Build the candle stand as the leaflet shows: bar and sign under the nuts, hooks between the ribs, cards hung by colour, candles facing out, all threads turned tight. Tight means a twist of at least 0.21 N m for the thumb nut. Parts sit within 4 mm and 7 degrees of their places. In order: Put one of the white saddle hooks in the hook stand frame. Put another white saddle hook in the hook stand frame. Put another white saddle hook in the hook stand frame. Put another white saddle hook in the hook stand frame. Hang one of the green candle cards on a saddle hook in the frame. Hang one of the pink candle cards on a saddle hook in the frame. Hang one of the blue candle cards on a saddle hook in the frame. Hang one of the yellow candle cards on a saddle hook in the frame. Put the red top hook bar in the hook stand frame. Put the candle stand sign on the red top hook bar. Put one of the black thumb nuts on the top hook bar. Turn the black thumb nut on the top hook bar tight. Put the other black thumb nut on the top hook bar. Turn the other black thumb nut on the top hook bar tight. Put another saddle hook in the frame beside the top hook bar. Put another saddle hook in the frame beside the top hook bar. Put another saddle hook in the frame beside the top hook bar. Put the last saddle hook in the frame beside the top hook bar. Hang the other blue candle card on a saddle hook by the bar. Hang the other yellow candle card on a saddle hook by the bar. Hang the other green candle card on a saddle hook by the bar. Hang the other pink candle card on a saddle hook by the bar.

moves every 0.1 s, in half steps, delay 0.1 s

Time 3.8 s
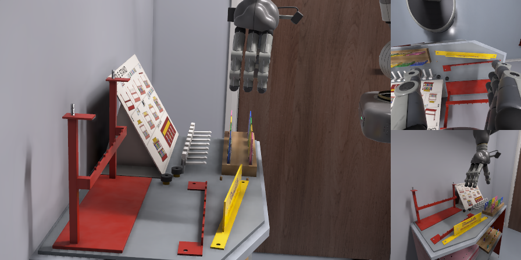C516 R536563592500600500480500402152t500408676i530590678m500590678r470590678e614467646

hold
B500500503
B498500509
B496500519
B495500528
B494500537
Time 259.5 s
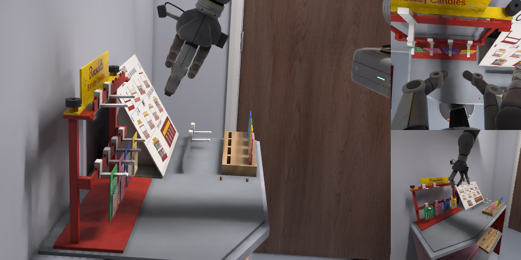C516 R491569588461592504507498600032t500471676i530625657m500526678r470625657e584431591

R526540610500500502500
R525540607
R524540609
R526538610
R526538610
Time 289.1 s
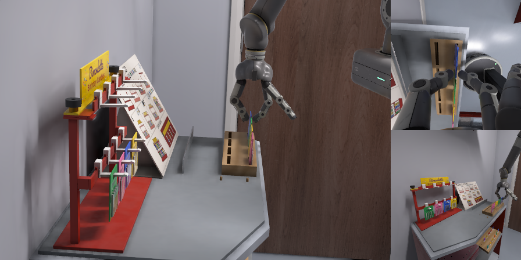C516 R548613704500600500600500494009t500483676i530622659m500515678r470624657e590464664

Rt500504500m500495500
Rt500504500m500495500
Rt500505500m500496500
Rt500502499i500502498m500495498r500499501
Rt500505497i500499501m500490495r500493506
R500498500t500508496i500495504m500485492
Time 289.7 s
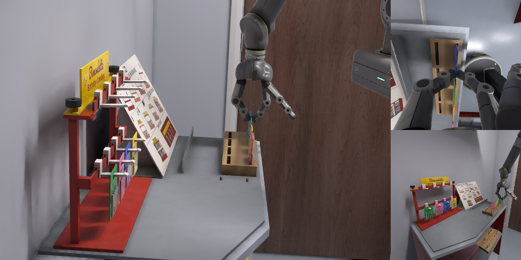C516 R548613704500600500600500494000t500488676i530622660m500510679r470624657e590464664

R500482500i500492506r500492506
R500462500t500509496i500491507m500486494r500492506
R500454500i500492506r500492506
R500458498i500492505r500492505
R500474500i500495503r500492505
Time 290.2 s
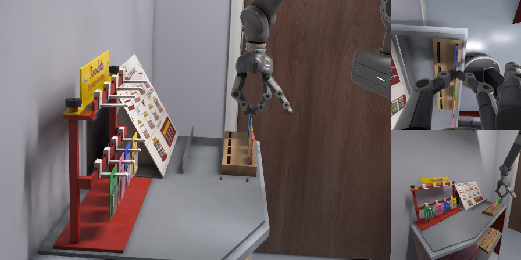C516 R548607704500600500600500494000t500488675i530612667m500508678r470613666e592460661

Ri500496502r500492505
Ri500494503r500492505
R498500500r500492505
R498496500i500494503r500494503
R498480500i500494503r500496502
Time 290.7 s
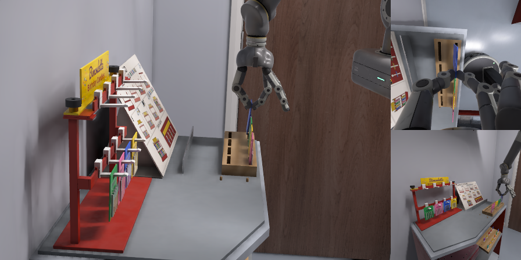C516 R548603704500600500600500494000t500488675i530603673m500508678r470601674e593458659

R496460499e512480486
R491436494i500495502r500498501e517466475
R487416486e518454461
R480414464e515450450
R474428440500500502500
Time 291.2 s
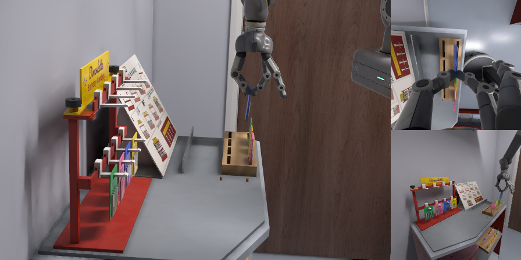C516 R546590702500600501600501494000t500488675i530595676m500508678r470597676e596451653

R470452420499502504500
R468472407499502504500
R464484398499500504500
R463488392501500504500e496472450
R464490388501500504500e498474450
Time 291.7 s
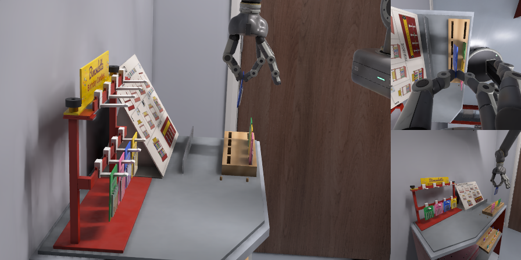C516 R537577680496600501600504493000t500488675i530595676m500508678r470596676e597439638

R464488388499500506500e496478450
R462488387499500506500e494480451
R462490387499502506500e494482451
R462490387e493486453
R464490388499500504500e493488455
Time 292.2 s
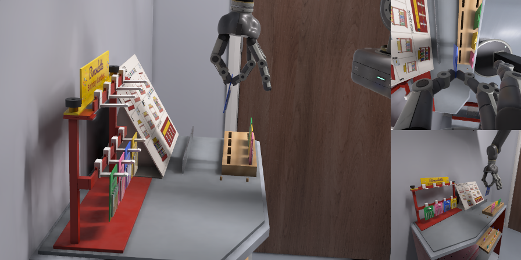C516 R527574649491600502599509492000t500488675i530595676m500508678r470596676e595433623

R464490390500500506500e492488457
R465490392499500506500
R472492415499500504500
R480494441499500504500
R483494452
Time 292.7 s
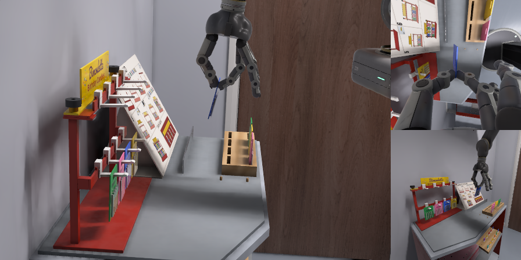C516 R517572620487599502599513491000t500488675i530595676m500508678r470596676e593430611

R485494453500500502500
R483496452500500502500
R484496451499500504500
R485496455
R485494453500500502500
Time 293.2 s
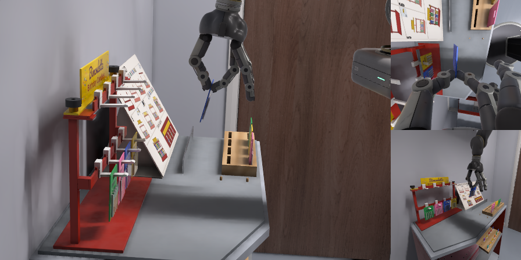C516 R513570606484599502598516491000t500488675i530595676m500508678r470596676e590429600

R485494451501500502500
R485496451501500502500
R484496451
R484496451500500502500
R484496451
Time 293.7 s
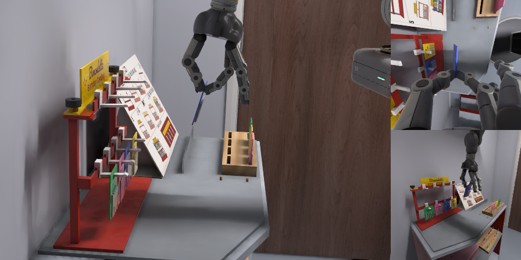C516 R509569593483598502598518491000t500488675i530595676m500508678r470596676e589429587

R482494448501500504500
R480494441
R479494435
R478494433499500504500
R470494420
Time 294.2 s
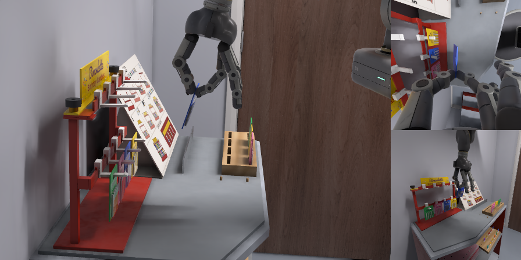C516 R503568578480598502598520491000t500488675i530595676m500508678r470596676e588431573

R464492406501502504500e501530405
R454494402e499538399
R449496401501500504500e494542410
R446498412e486544426
R443500422e481548435
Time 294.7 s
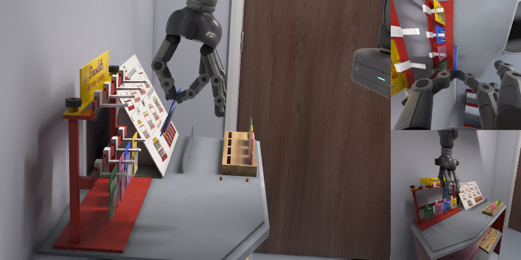C516 R492566553477597503597523490000t500488675i530595676m500508678r470596676e587440550

R442502428500500502500e480556433
R443504430e483564428
R453502443e486558439
R465502460e490546456
R480500483e495526478
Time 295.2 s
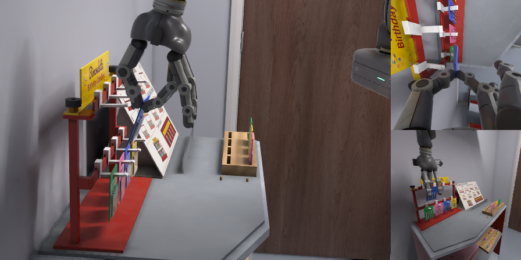C516 R477566533477597503597524489000t500488675i530595676m500508678r470596676e582456531

R493500496
hold
hold
hold
hold
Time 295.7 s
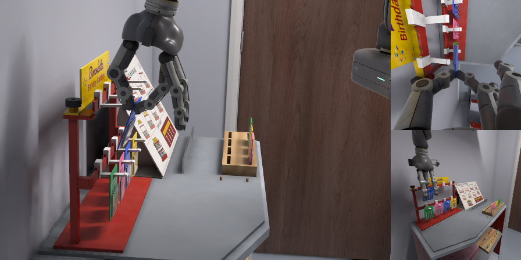C516 R475566530476597503597524490000t500488675i530595676m500508678r470596676e581459528

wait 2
R492500500503498505500
R484498498504498509500e508516477
R478500499504500507500e501528471
R473500499e491534477
R470502503e483532485
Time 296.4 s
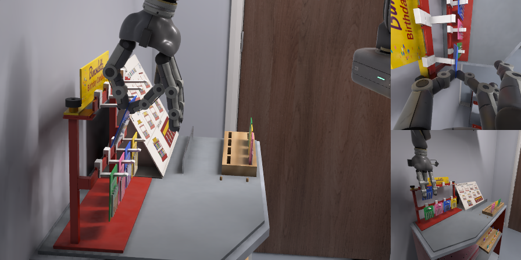C516 R471566530472596505595528491000t500488675i530595676m500508678r470596676e582463525

R470504505e481526493
R475504502e480518497
R479502501e484512500
R489502501
hold
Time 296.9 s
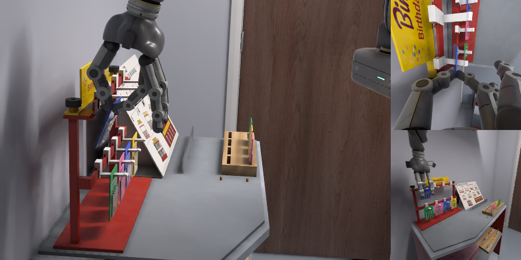C516 R464567531472596505595529491000t500488675i530595676m500508678r470596676e577469523

hold
hold
hold
R500500500500500502500t500504498m500493497
R500500500501500504500t500499500m500499500e509508488
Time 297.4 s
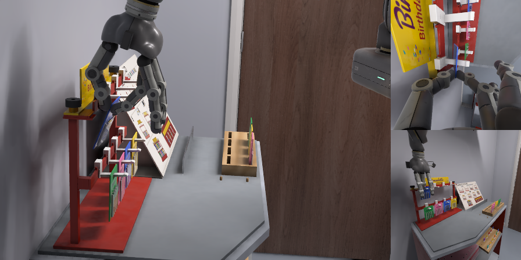C516 R464567531472596505595529491000t500488675i530595676m500508678r470596676e577469523

R502500500501500504500t500498500m500501500e513514483
R502500499501500504500t500497500m500503500e512510486
R500500500t500497500m500504500e508506492
Rt500493500i500509496m500509500r500508496
Ri500517491m500507500r500517490
